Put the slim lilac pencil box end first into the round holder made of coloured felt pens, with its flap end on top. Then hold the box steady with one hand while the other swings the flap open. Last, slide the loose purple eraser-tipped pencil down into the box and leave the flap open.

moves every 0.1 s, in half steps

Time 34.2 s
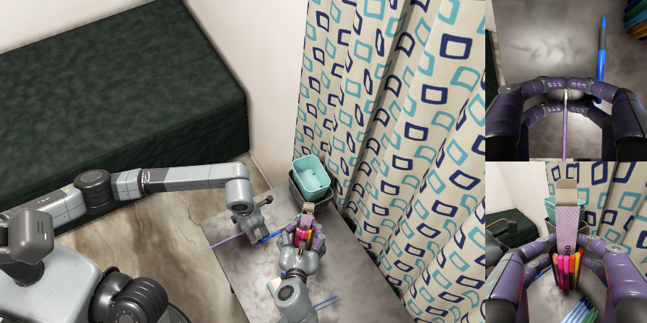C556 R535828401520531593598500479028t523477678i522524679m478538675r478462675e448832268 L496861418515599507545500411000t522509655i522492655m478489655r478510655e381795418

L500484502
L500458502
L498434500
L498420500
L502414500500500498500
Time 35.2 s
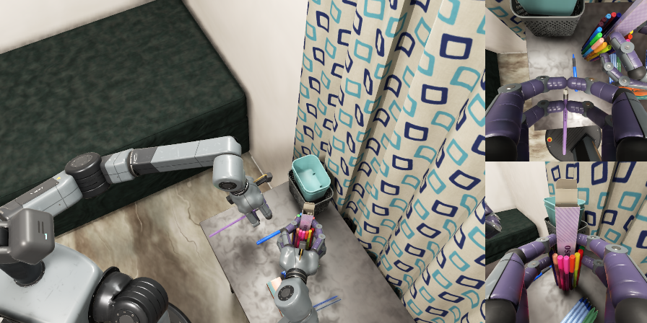C556 R535828402520531593598500479028t523477678i522524679m478538675r478462675e448832268 L502822416534594508537495407000t522509655i522492655m478489655r478510655e378783425

L531434490504514466500e474508519
L529440489504514464500e476514517
L527440489504514464500
L525440491504514464500
L525440493506514466500
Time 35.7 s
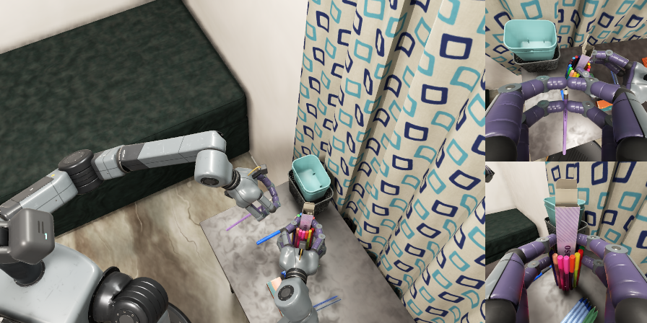C556 R535828402520531593598500479028t523477678i522524679m478538675r478462675e448832268 L511804413563577505521489403000t522509655i522492655m478489655r478510655e371786429

L523440493504514466500
L521442492504514464500
L519442494504514464500
L517442496504514464500e482532502
L519442494504514464500e484536496
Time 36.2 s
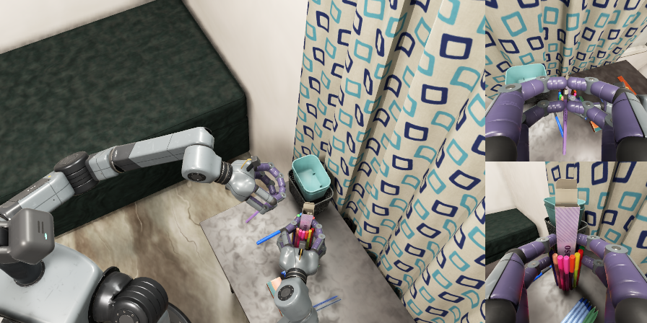C556 R535828402520531593598500479028t523477678i522524679m478538675r478462675e448832268 L518787411585553498504489401000t522509655i522492655m478489655r478510655e366791431

L519444494504514464500
L519444494504514464500
L519446496504514464500
L521444494504516464500
L523444493504516466500
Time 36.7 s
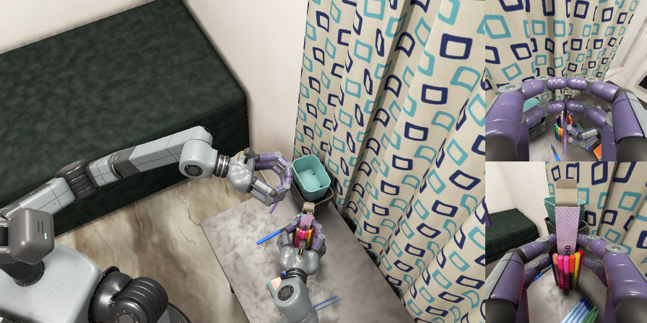C556 R535828402520531593598500479028t523477678i522524679m478538675r478462675e448832268 L523771409596526488489494401000t522509655i522492655m478489655r478510655e364799429

L527444491504514466500
L535448492502512466500
L550470490501508476500
L560494487501504488500e546488471
L552504486e534472488
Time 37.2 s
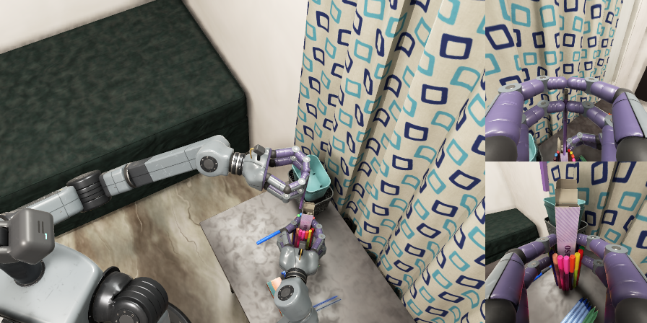C556 R535828402520531593598500479028t523477678i522524679m478538675r478462675e448832268 L535760406598504479479500402000t522509655i522492655m478489655r478510655e373801421

L535506492e521474496
L517504496e510484499
L504502498e502494500
hold
hold
hold
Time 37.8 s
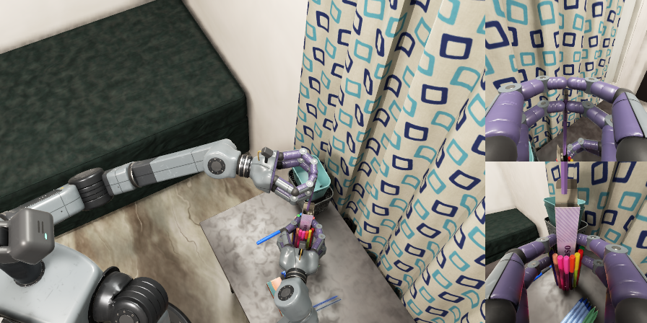C556 R535828402520531593598500479028t523477678i522524679m478538675r478462675e448832268 L540761405598504479479500402000t522509655i522492655m478489655r478510655e376797421

L498510502
L496518504
L498518504
L500514500
L500514498
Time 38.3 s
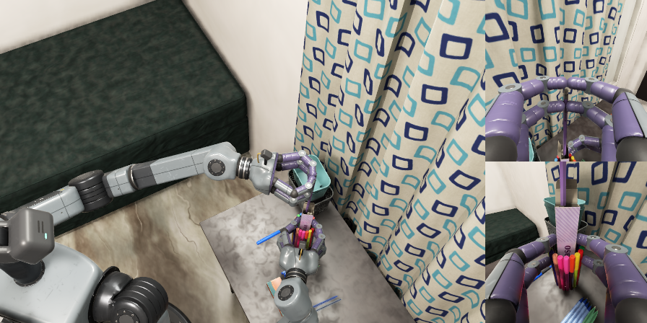C556 R535828402520531593598500479028t523477678i522524679m478538675r478462675e448832268 L539765406598504479479500402000t522509655i522492655m478489655r478510655e375799420

L498514498
L498518500
L498524500
L500532500
L500538500500500502500
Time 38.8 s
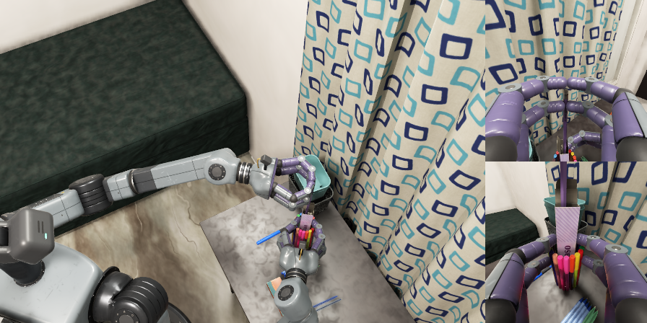C556 R535828402520531593598500479028t523477678i522524679m478538675r478462675e448832268 L539771406598504479479500402000t522509655i522492655m478489655r478510655e374803419

L498548500501500506500
L498558500501500508500
L498560500503500510500
L498560502503500510500
L498560500503500508500
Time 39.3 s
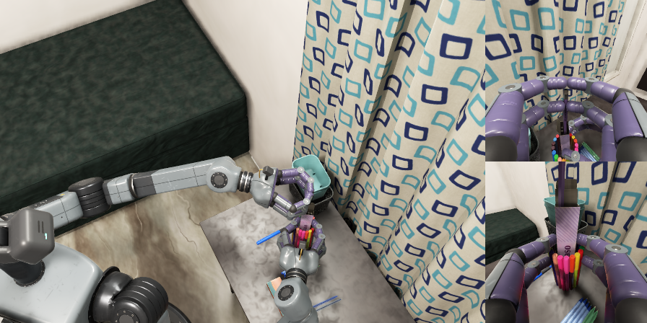C556 R535828402520531593598500479028t523477678i522524679m478538675r478462675e448832268 L539787406597512479479500402000t522509655i522492655m478489655r478510655e372807419

L498558500501500508500
L498548500501500508500
L498534500501500506500
L498518500
hold
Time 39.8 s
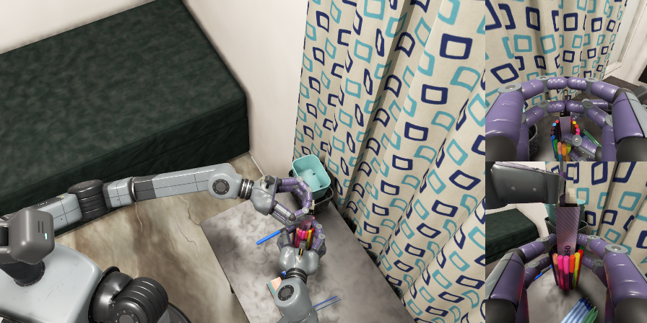C556 R535828402520531593598500479028t523477678i522524679m478538675r478462675e448832268 L538799406596517479479500402000t522509655i522492655m478489655r478510656e371809418

hold
hold
Lt500500499i500500499m500500499r500500499
Lt500504500i500495500m500497500r500504500
Lt500509500i500490500m500493500r500508500
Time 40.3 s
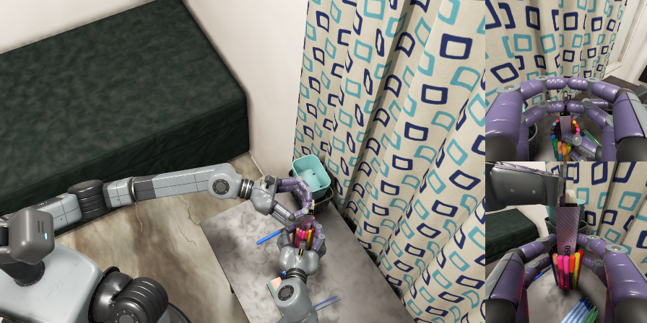C556 R535828402520531593598500479028t523477678i522524679m478538675r478462675e448832268 L538799406596517479479500402003t522512655i522490655m478488655r478512655e371809418

Lt500509501i500489501m500492501r500509501
hold
hold
hold
hold
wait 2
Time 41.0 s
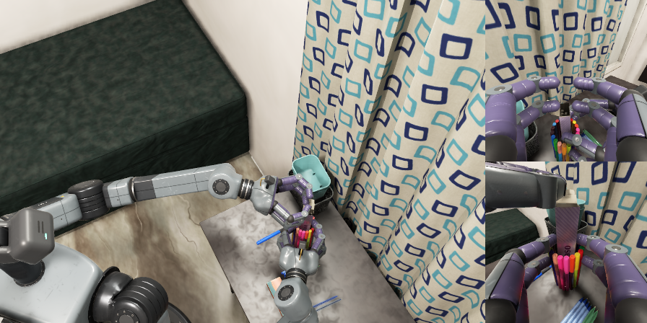C556 R535828402520531593598500479028t523477678i522524679m478538675r478462675e448832268 L538799406596517479479500402020t522519656i522480656m478481656r478520656e371809418

L488486503t500508500i500493500m500492500r500507500
L471472507t500515502i500484503m500484503r500516503
L449462510502500504500t500517509i500482510m500481510r500518510
R500498500 L430458510501500510500i500487509r500513509e445472556
R514498500500504500500 L414464510504502517500
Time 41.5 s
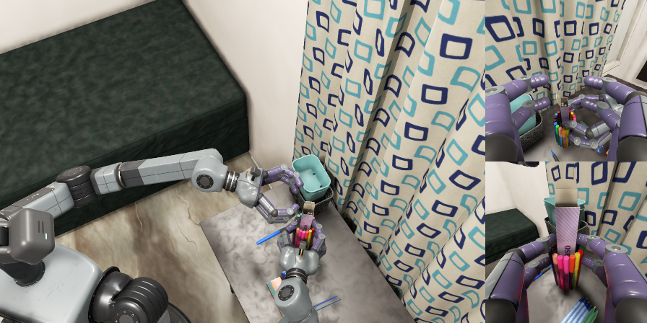C556 R535828402520531593598500479028t523477678i522524679m478538675r478462675e448832268 L528791407596521480480500402056t522538664i522462665m478462665r478538665e362804427

R530498497500510500500 L406474509505502523500
R549500494500516500500 L404476509505502527500
R564500487500520500500 L402478509505502527500
R565498477500520500500 L402478509505502527500
R560500465500520500500 L407480507505502527500t500501501
